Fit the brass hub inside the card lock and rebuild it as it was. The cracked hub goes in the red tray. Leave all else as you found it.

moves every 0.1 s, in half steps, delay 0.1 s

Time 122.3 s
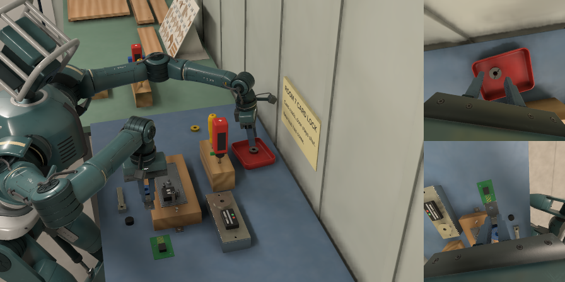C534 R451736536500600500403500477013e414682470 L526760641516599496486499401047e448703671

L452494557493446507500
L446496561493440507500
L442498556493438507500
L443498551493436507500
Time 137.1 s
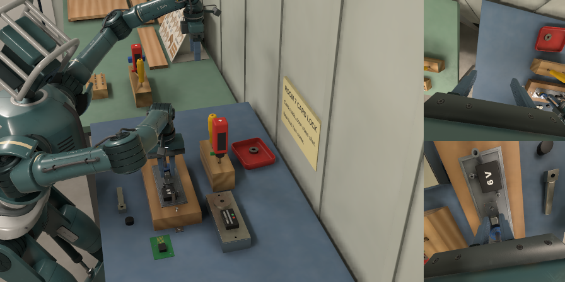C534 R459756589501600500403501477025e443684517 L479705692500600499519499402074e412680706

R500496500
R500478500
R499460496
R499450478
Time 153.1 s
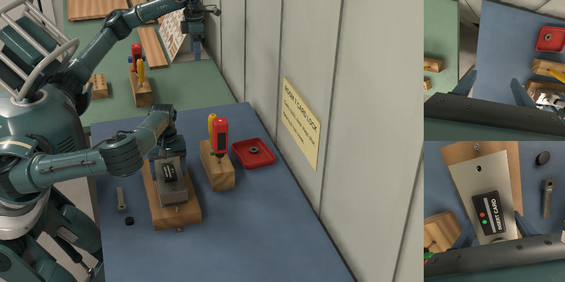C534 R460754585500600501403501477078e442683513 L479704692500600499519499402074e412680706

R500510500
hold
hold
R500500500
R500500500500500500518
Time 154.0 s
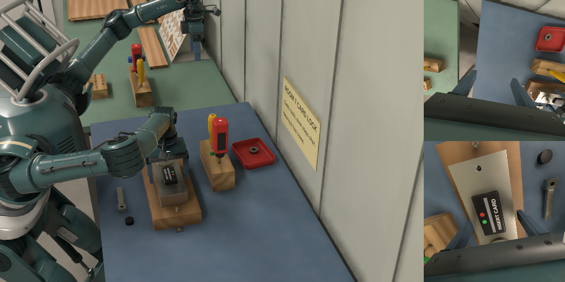C534 R460756585500600500403500477096e442684513 L479704692500600499519499402074e412680706

hold
R500496500
R500480500
R500462500e492474499
R500448500
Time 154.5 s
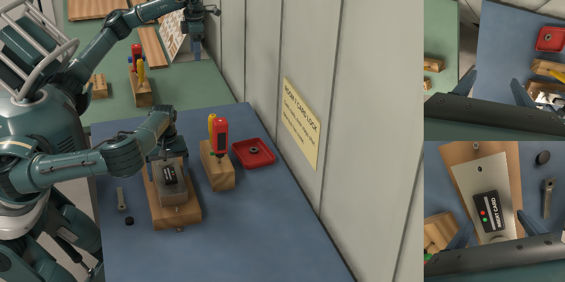C534 R460753585500600501403500477096e442684513 L479704692500600499519499402074e412680706

R497442507499500498460
R493444532500500500460
R486454559500500500460
R480474581500500500460
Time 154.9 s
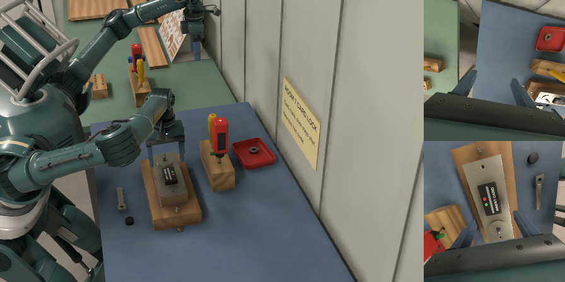C534 R459742589500600501403500477076e440677515 L479704692500600499519499402074e412680706

R478494590500500500460
R479516591500502500460
R480532586
R484548570
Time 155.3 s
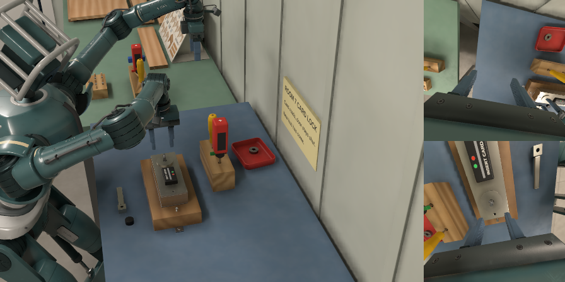C534 R454742608500600500402500478040e441677532 L479704692500600499519499402074e412680706

R489556550
R494550526
R498536511
R500520500
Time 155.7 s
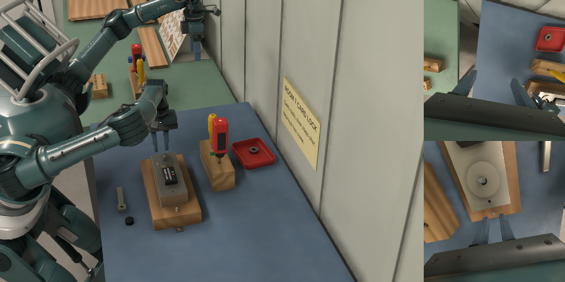C534 R452752617500600500402500478022e442683544 L479704692500600499519499402074e412680706

hold
R500500500
hold
R500500500
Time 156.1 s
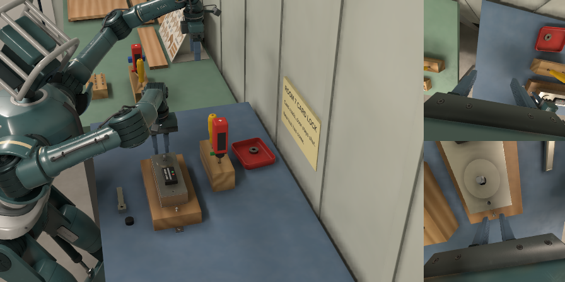C534 R452754617501600500402501478022e442684544 L479704692500600499519499402074e412680706

hold
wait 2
R501512502
R503524500
R500528500
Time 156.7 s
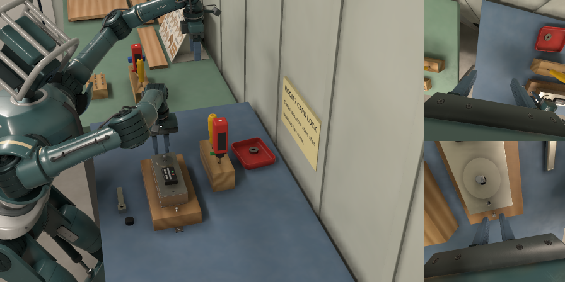C534 R452756617501600500403501478022e442684544 L479704692500600499519499402074e412680706

R500522500
R500512500e500502503
R500504500e498496504
hold
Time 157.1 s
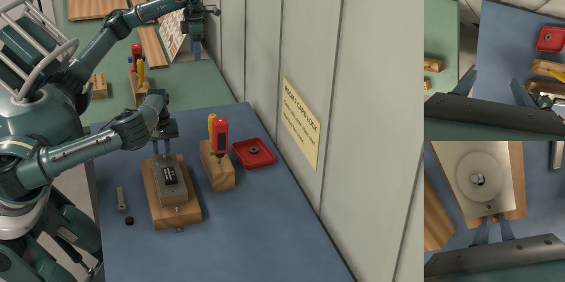C534 R452759617501600500402501478022e443686545 L479705692500600499519499402074e412680706

R500500500
R500500500500500500497
hold
R500500500500500500497
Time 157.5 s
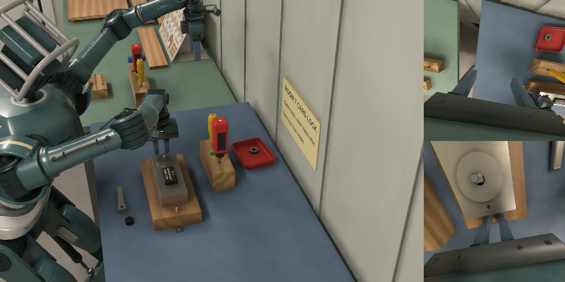C534 R452760617501600500403501478019e443686545 L479704692500600499519499402074e412680706

hold
R500500500500500500497
hold
R500500500500500500497
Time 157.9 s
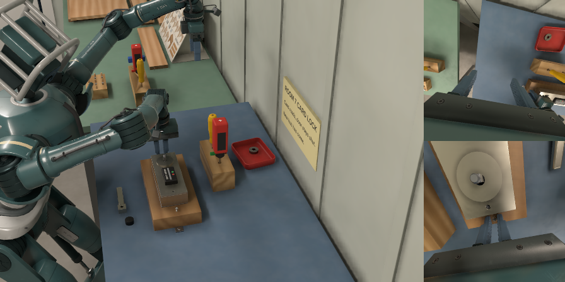C534 R452760617501600500403501478013e443686545 L479704692500600499519499402074e412680706

hold
R500500500500500500497
hold
hold
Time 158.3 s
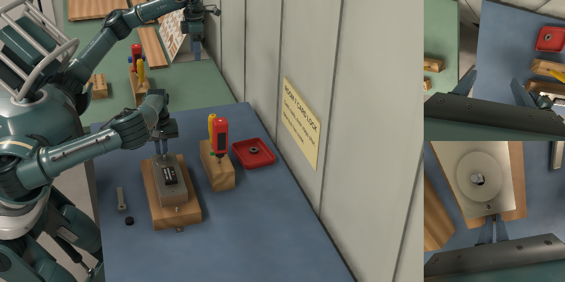C534 R452760617501600500403501478008e443686545 L479704692500600499519499402074e412680706

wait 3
R500478497
R501454494
R503438488
R504436482
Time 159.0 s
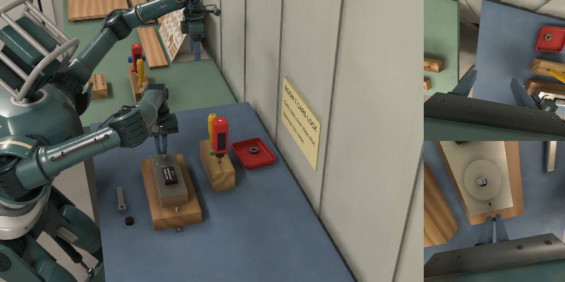C534 R453753617501600500403501478008e442684544 L479704692500600499519499402074e412680706

R507444468
R508458457
R509486464
R505512479
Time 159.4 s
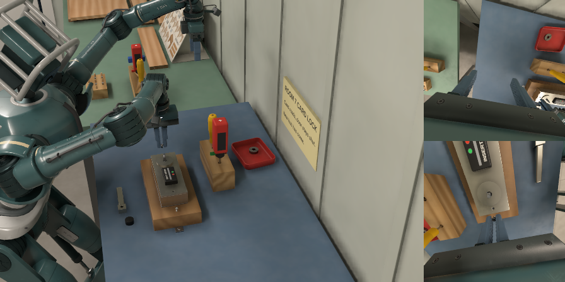C534 R454743610501600501403501478008e441678537 L479704692500600499519499402074e412680706

R501518492
hold
hold
hold
hold
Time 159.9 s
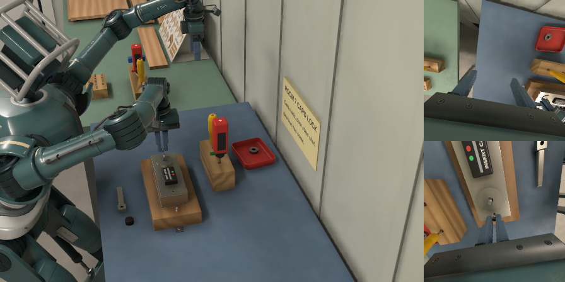C534 R455745608501600500403501478008e442679534 L479704692500600499519499402074e412680706

R500508500
R501516502500498500500
R501516502
R500512500
hold
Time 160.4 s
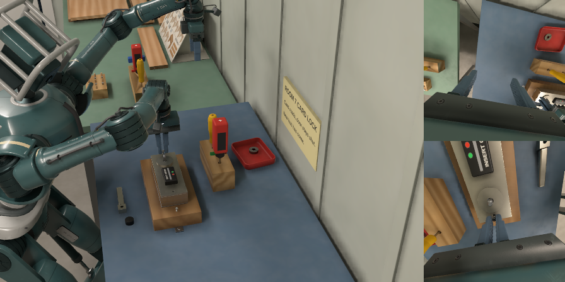C534 R455747608500600500403501477008e442680534 L479704692500600499519499402074e412680706

hold
R500500500
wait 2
R500502500
R500504500
R500506500
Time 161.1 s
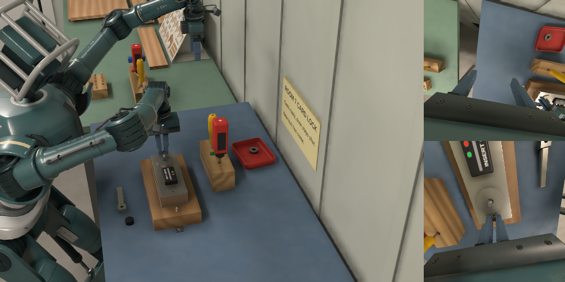C534 R455748608501600500403501477008e442680534 L479704692500600499519499402074e412680706

R500506500
R500508500
R500508500
hold
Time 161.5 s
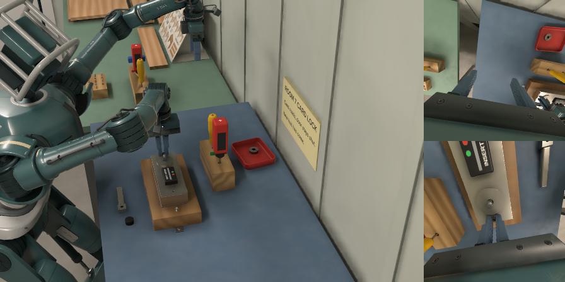C534 R454750608500600500403500477009e443681535 L479704692500600499519499402074e412680706

hold
hold
R503500500500500500514
hold
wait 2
